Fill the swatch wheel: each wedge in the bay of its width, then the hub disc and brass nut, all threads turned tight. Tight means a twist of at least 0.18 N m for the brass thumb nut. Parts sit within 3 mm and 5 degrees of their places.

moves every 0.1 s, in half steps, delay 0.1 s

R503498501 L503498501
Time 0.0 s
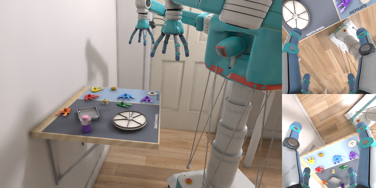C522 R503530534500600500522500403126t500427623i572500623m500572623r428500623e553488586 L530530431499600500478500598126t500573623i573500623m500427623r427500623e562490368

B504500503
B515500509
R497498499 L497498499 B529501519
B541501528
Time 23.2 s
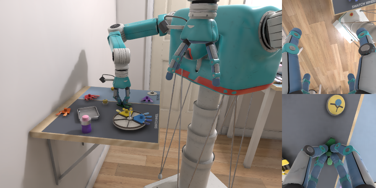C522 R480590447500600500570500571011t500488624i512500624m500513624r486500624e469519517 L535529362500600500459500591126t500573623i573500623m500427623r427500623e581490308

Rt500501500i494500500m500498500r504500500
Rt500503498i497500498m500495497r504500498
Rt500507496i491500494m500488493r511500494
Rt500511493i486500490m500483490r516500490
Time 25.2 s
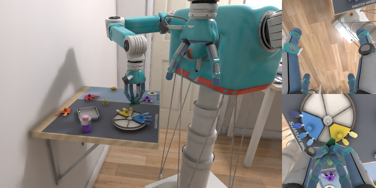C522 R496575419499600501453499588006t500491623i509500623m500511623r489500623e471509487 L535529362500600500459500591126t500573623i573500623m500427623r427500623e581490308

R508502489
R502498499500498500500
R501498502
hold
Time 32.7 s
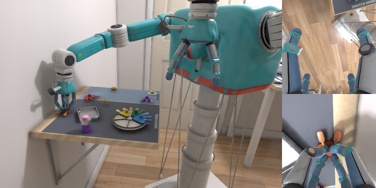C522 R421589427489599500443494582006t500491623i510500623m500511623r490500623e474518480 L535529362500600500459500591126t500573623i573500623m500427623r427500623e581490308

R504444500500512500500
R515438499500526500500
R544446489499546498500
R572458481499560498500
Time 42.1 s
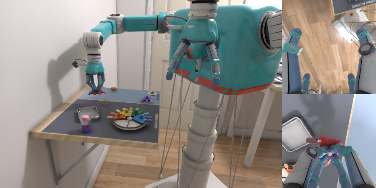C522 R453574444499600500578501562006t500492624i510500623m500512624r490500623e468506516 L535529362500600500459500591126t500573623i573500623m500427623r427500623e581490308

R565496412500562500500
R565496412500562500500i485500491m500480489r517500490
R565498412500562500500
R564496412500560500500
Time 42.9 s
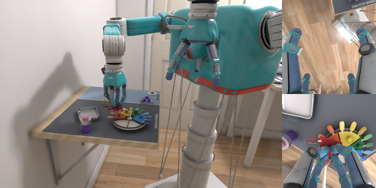C522 R479574406499600500598501478006t500492624i510500622m500512624r490500623e473510480 L535529362500600500459500591126t500573623i573500623m500427623r427500623e581490308

R528508464498524501500
R515504482498512501500
hold
hold
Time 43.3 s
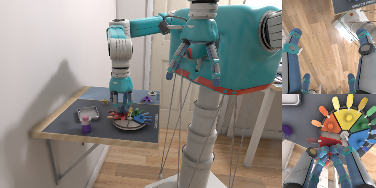C522 R484575399499600500593501463006t500492624i510500622m500512624r490500623e477512471 L535529362500600500459500591126t500573623i573500623m500427623r427500623e581490308

hold
hold
R500510500499498498500
R500522500497498499500
R501528502496498500500
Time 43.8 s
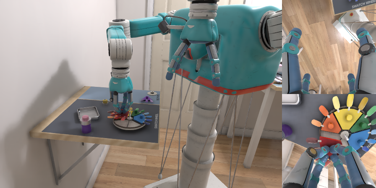C522 R484576399500600500593500463006t500492624i510500622m500512624r490500623e478512471 L535529362500600500459500591126t500573623i573500623m500427623r427500623e581490308

R501526502
R501522502498498501500
R500516500
R501512502
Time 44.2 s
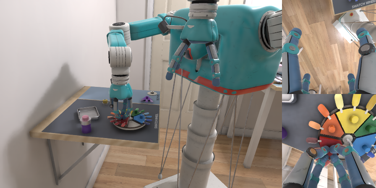C522 R484582399499600498594500465006t500492624i510500622m500512624r490500623e478516472 L535529362500600500459500591126t500573623i573500623m500427623r427500623e581490308

R501510502
hold
hold
hold
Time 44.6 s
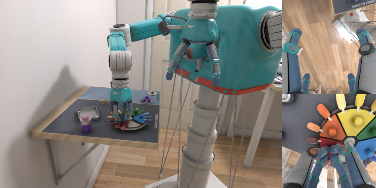C522 R484585399499600497594500465006t500492624i510500622m500512624r490500623e478517472 L535529362500600500459500591126t500573623i573500623m500427623r427500623e581490308

R503498501t500507497i492501496m500489495r509501496
Rt500499500i499500500m500499500r501500500
Rt500498500i502500500m500501500r499500500
Rt500497500i503500500m500503500r498500500
R500498500t500497499i504500499m500504499r497500499
R500494500t500491499i508500500m500507499r492500499
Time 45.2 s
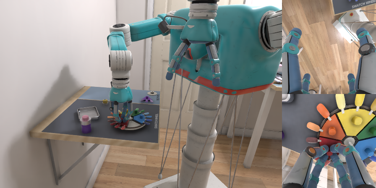C522 R484585399499600497594500465010t500489624i512500623m500513625r488500624e478517472 L535529362500600500459500591126t500573623i573500623m500427623r427500623e581490308

R501478502t500493499i506500500m500505499r493500499
R501460502i503500500m500503499r496500500
R500444500t500499500i500500501
R502434499m500499500
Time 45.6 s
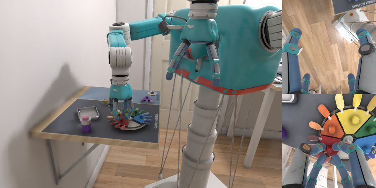C522 R484581399499600497594500465023t500482623i518500623m500518623r482500623e477515472 L535529362500600500459500591126t500573623i573500623m500427623r427500623e581490308

R502428499
R501432502
R501456502
hold
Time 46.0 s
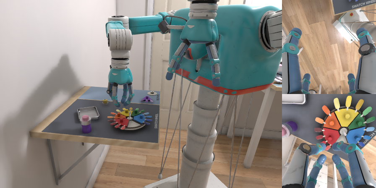C522 R484567399499600497594500465022t500482623i518500624m500518623r482500623e476507472 L535529362500600500459500591126t500573623i573500623m500427623r427500623e581490308

hold
hold
B499500500
B491500500
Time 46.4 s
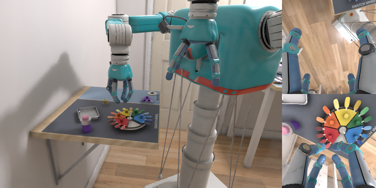C522 R484565399499600497594500465022t500482623i518500624m500518623r482500623e476506472 L535529362500600500459500591126t500573623i573500623m500427623r427500623e581490308

B476500500
B462500500
B453500499
B451500499
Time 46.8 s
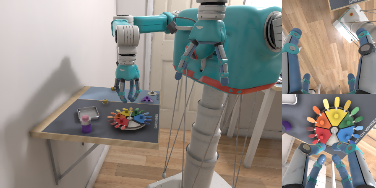C522 R493565403500600498594500465022t500482623i518500624m500518623r482500623e485506476 L544530366500600500459500591126t500573623i573500623m500427623r427500623e590490312

B456500499
B466500499
B481500499
hold
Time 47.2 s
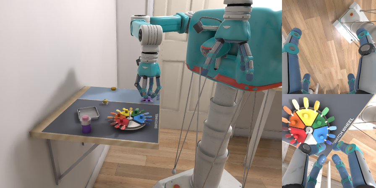C522 R510565411499600497594500465022t500482623i518500624m500518623r482500623e501506484 L561529374499600500459500591126t500573623i573500623m500427623r427500623e606490319

L494500497500500500500
hold
hold
hold
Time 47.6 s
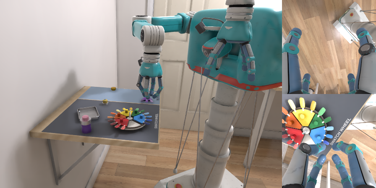C522 R511565411499600497594500465022t500482623i518500624m500518623r482500623e503506485 L562529374499600500459500591126t500573623i573500623m500427623r427500623e608490320

hold
R499502523500502500500
R502506549500506500500
R501512572500510500500
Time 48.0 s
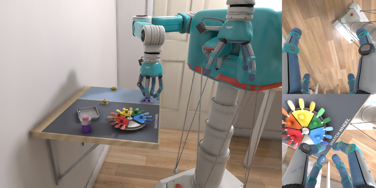C522 R511565413499600497593500464022t500482623i518500624m500518623r482500623e502506487 L562529374499600500459500591126t500573623i573500623m500427623r427500623e608490320

R499516585502512499500
R498518599502512499500
R499520610503514501500
R499520615503514501500
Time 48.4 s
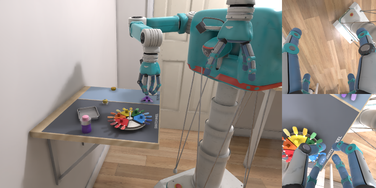C522 R510569431499600498590500456022t500482623i518500624m500518623r482500623e496508503 L562529374499600500459499591126t500573623i573500623m500427623r427500623e608490320

R500520612502514499500
R501520605502514499500
R499520594502512499500
R500520571502508499500
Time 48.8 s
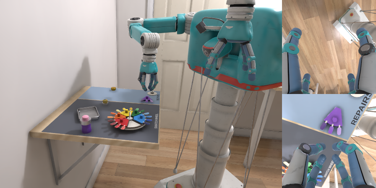C522 R510574455499600499585500447022t500482623i518500624m500518623r482500623e495509526 L562529374499600500459500591126t500573623i573500623m500427623r427500623e608490320

R501518547502506499500
R501510522
hold
hold
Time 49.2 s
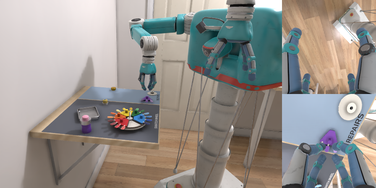C522 R510578466500600500582500443022t500482623i518500624m500518623r482500623e496510537 L562529374499600500459500591126t500573623i573500623m500427623r427500623e608490320

hold
R503512501
R504530503501500502500
R504540503
